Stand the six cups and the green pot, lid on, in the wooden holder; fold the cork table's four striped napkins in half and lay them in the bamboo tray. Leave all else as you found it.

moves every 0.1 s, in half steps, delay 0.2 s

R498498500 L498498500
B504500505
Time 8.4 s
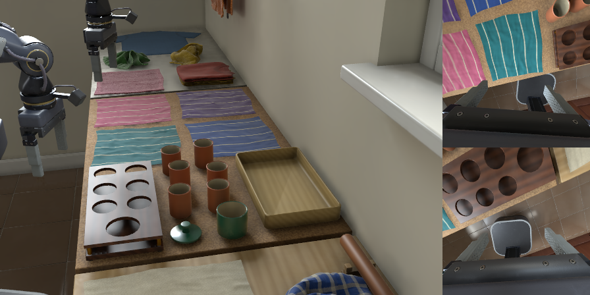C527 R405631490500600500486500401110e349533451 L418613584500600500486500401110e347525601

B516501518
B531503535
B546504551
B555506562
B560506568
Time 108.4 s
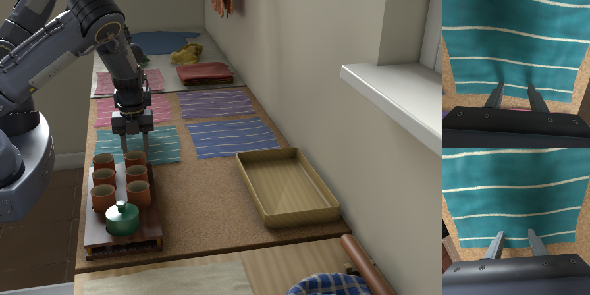C527 R437667564500600500599500514045e434556506 L429668610500600500401500486045e391542624

hold
R498504498 L500502498
R498512498 L500510500
R498516498 L500514500
R498516498 L500514500
R498512498 L500512498
R498508498 L498508498
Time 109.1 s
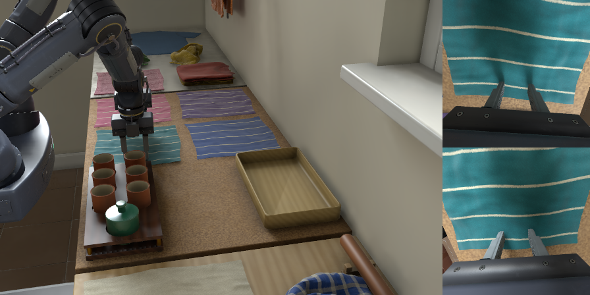C527 R437669564500600500599500514045e435557507 L430669610500600500401500486045e392543624

R498508498500500500497 L498506498
R498506498
hold
R498504498 L498504498
L498502498
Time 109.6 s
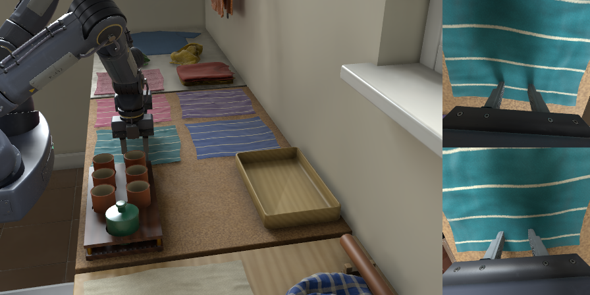C527 R436670564500600500599500514043e435558507 L430670610500600500401500486045e394544624

R500502498
R500502498500500500496 L498502498500500500494
hold
L498504498500500500494
R498504498
L498502498
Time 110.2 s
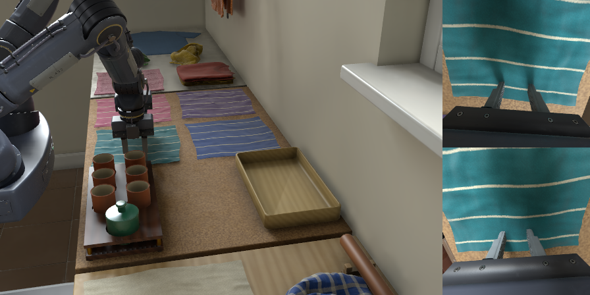C527 R437670564500600500599500514040e435558507 L430670610500600500401500486045e394544624

hold
R498504498500500500494 L498502498500500500494
L498504498
R498502498
hold
R498504498 L498502498
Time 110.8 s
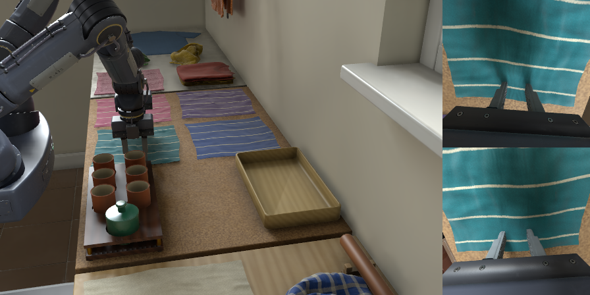C527 R437670564500600500599500514040e435558507 L430670610500600500401500486034e394544624

hold
R498504496500500500494 L498502498500500500495
hold
L498504498
hold
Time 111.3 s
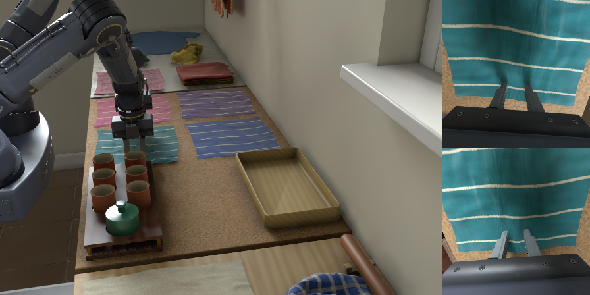C527 R436670564500600500599500514029e435558507 L430670610500600500401500486034e394544624

hold
L498502498
R500504498500498500495 L498502498498500500494
hold
R500502496500500500500 L498504498500500500500
hold
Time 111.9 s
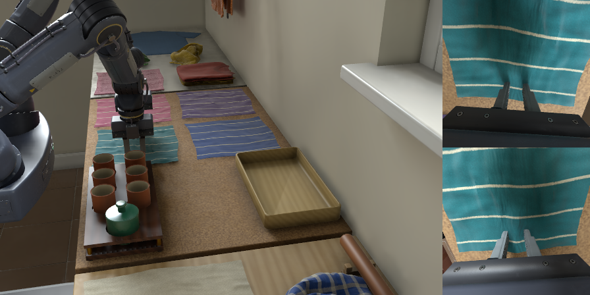C527 R436670564500600500599500514029e435558507 L430670610500600500401500486024e394544624

R498504496
hold
R498504496500500500494 L498502498500500500495
hold
L498504498500500500495
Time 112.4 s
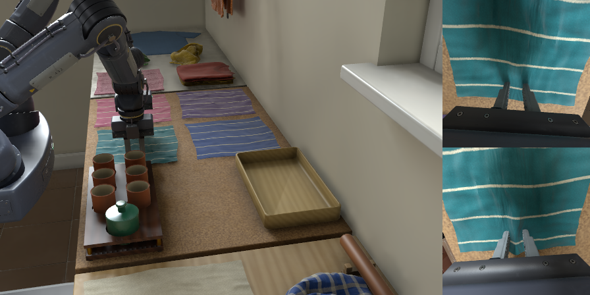C527 R436670564500600500599500514024e435558507 L430670610500600500401500486024e394544624

hold
R500504498500500500495 L498502498500500500494
hold
hold
L498504500
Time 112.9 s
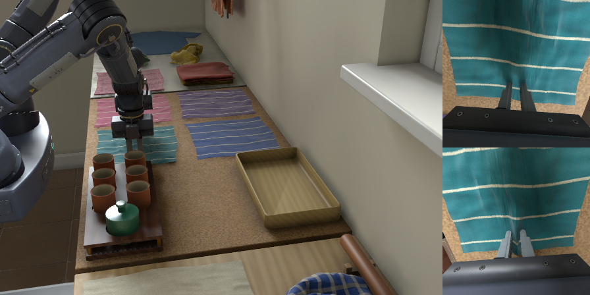C527 R436670564500600500599500514015e435558507 L430670610500600500401500486014e394544624

R498504496500500500495 L498504500500500500495
hold
L498502498
hold
R500504496500500500497 L498504498500500500497
hold
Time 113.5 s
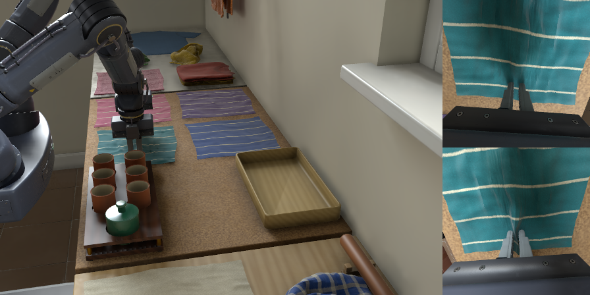C527 R436670564500600500599500514010e435558507 L430670610500600500401500485009e394544624

R500504498500500500503 L498502498498500500504
hold
R498504498500500500495 L498504498500502500495
hold
L498504498500500500500
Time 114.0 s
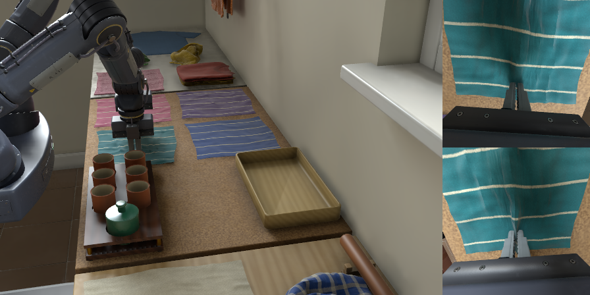C527 R436670564500600500599500514005e435558507 L430670610500600500401500485003e394544624

hold
R500502496 L498502500
hold
R500504496
hold
L498504498
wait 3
L498498498
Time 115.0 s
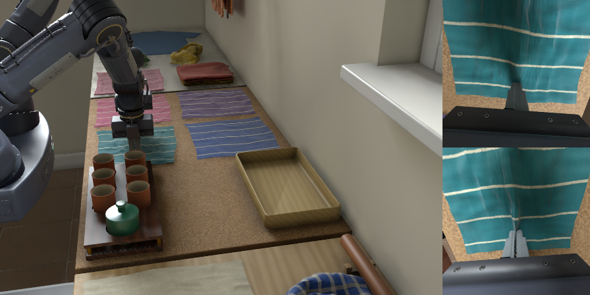C527 R436670564500600501599500514002e435558507 L430670610500600500401500486000e394544624

L498496498
L498492500
L498488498500500500535
L496488494
L495490490500500500540
L497494490500500500540
L499496490500502500540
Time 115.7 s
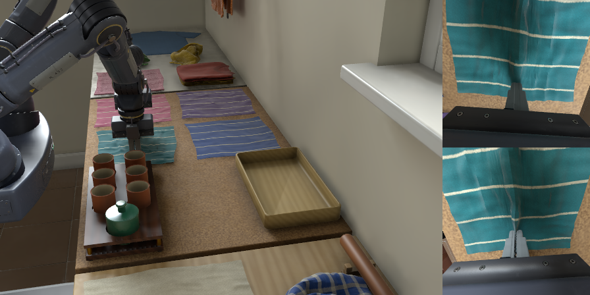C527 R436670564500600501599500514002e435558507 L430668610500600500401500486000e392543624

L498498494500502500540
L498498496500500500527
hold
hold
hold
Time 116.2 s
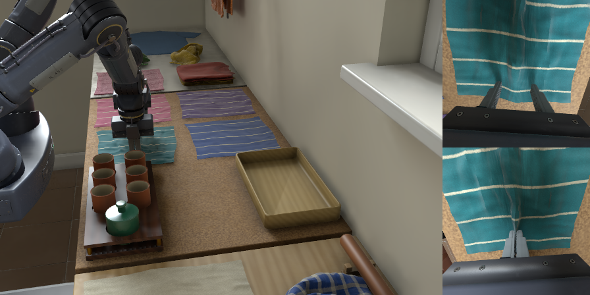C527 R436670564500600501599500514002e435558507 L429668608500600500401500486056e392542623

L498504500
L498510500
L500514500
L500516498
L500514498
L498510498
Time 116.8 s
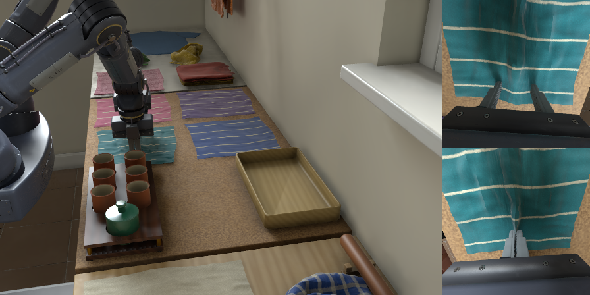C527 R436670564500600501599500514002e435558507 L430670609500600500401500486056e393543623

hold
L498508498
L498506498
L498504498
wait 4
L498506498500500500495
hold
L498504498
hold
hold
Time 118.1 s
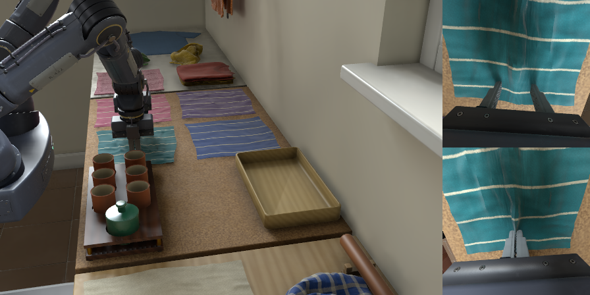C527 R436670564500600501599500514002e435558507 L430670609500600500401500486055e394543623

hold
L498506498500500500495
hold
hold
L498504498
L498504498500500500495
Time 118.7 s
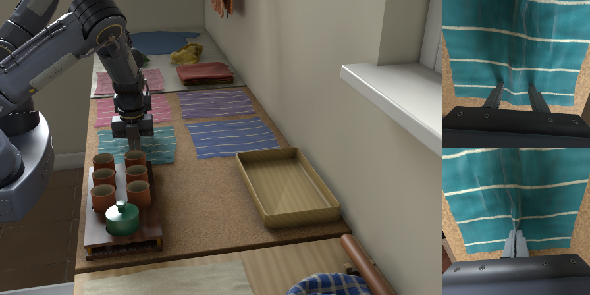C527 R436670564500600501599500514002e435558507 L430670609500600500401500486047e394543623

hold
hold
hold
L498506498500500500496
hold
hold
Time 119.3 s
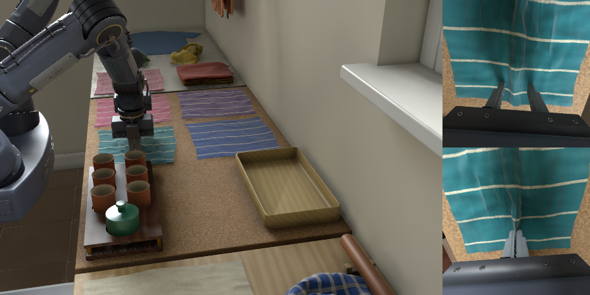C527 R436670564500600501599500514002e435558507 L430670609500600500401500486043e394543623

L498504498
L498504498498502500494
hold
L496506498500500500500
hold
L498504498500500500496
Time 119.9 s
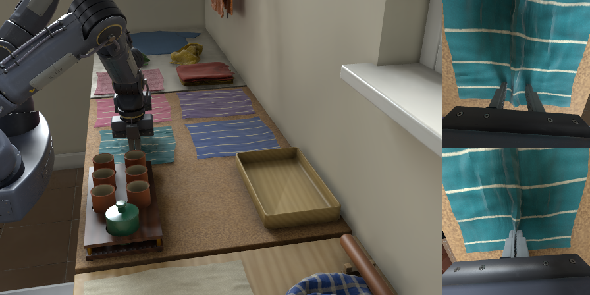C527 R436670564500600501599500514002e435558507 L430670609500600500401500486035e394543623

hold
hold
L498506498
L498506498500500500495
L498504498
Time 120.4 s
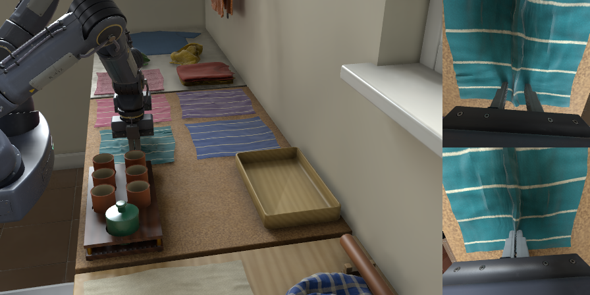C527 R436670564500600501599500514002e435558507 L430670609500600500401500486031e394543623

hold
hold
L498506498500500500496
hold
hold
L498504498
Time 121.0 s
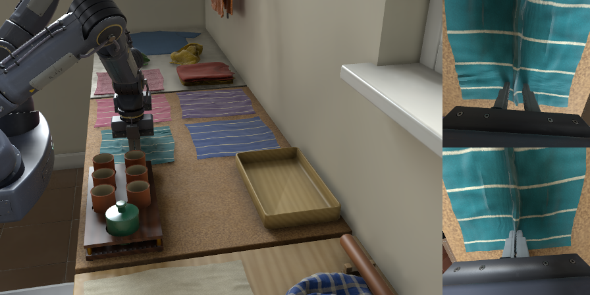C527 R436670564500600501599500514002e435558507 L430670608500600500401500486024e394543623

L498504498500502500494
hold
hold
hold
L498506498498500500496
hold
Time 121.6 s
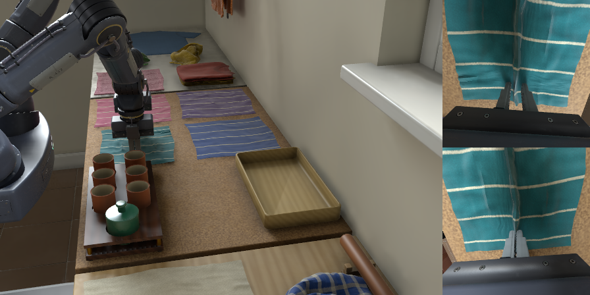C527 R436670564500600501599500514002e435558507 L430670608500600500401500486019e394543623

hold
L496504498
L496504498500500500495
hold
L498506498
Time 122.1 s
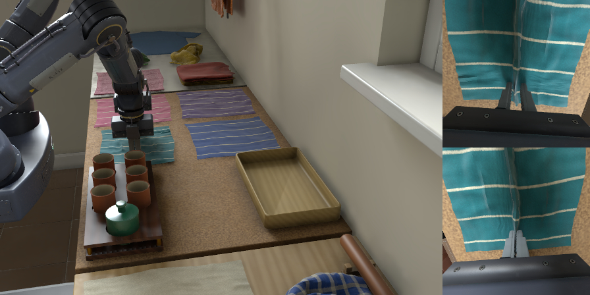C527 R436670564500600501599500514002e435558507 L430670608500600500401500486011e394543623

hold
L498506498500500500497
L498504498
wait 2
L498506500500500500497
hold
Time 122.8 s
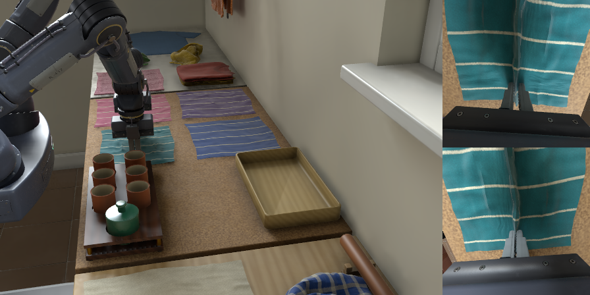C527 R436670564500600501599500514002e435558507 L430670608500600500401500486008e394543623

L496504500500500500505
hold
L498506498500500500495
hold
hold
L496504498
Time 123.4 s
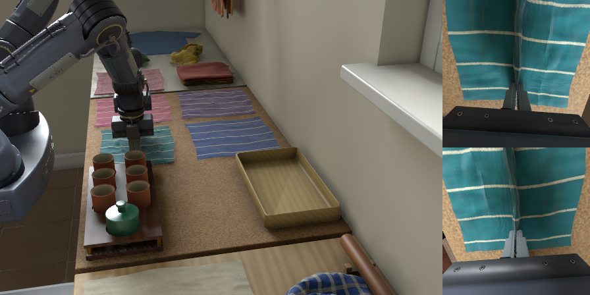C527 R436670564500600501599500514002e435558507 L430670608500600500401500486003e394543623

hold
hold
hold
L498506500
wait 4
R500496496 L496498498
R500488496 L496488498
R500476498498498498500 L496476498
R498466498 L496466500500498500500
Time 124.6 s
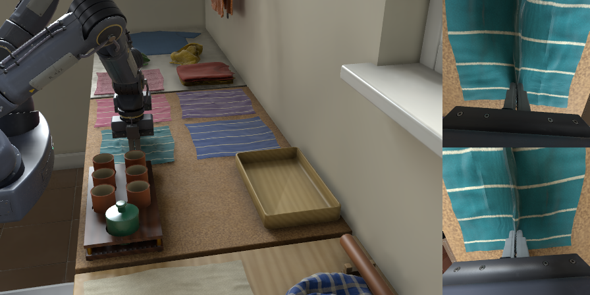C527 R436670564500600501599500514002e435558507 L430670608500600500401500486002e394543623

R498462500 L496462500
R500462498500498500500 L498462500
R500462498 L498462498500498500500
R500462498 L498462498
R498462498500498500500 L498462498
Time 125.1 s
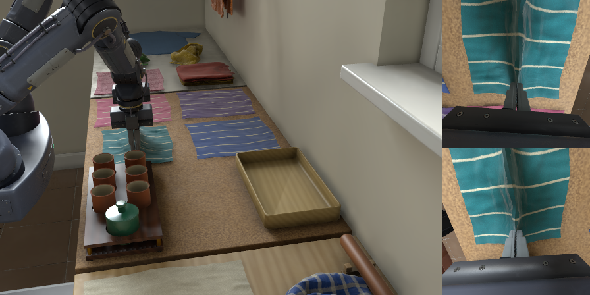C527 R437662564500600500599500515002e433553504 L429663609500600500401500485002e388539623

R500464498 L498462500
R500464498 L498462500500498500500
R500462498500498500500 L496462500
R498462498 L496464500500498500500
R500462498 L498462500
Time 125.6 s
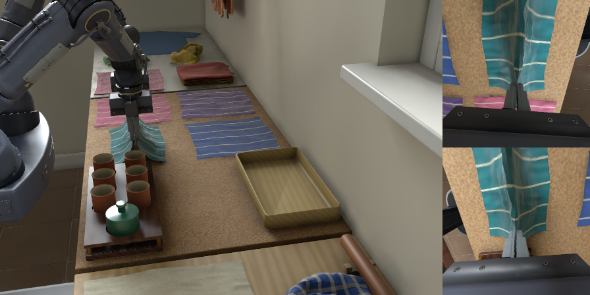C527 R437653564500600500599500516002e430549500 L429653609500600500401500484002e380534622

R502464498498498500500 L500462500500498500500
R504464498 L502462500
R506464498 L504464500
R508464498500498500500 L506464500502498500500
R512466501 L510466502
